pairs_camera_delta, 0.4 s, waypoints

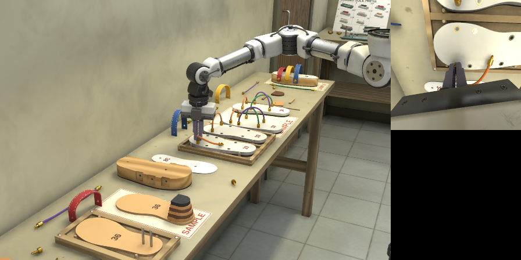R 10 22 1571, -1 92 38, 98 9 -19, 4. Base. Camera 659, 0 -93 -37

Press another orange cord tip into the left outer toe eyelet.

position x=+0 y=+1 z=-1 grip=+16 | base forward=+0 left=+0 turn_left=+0.0
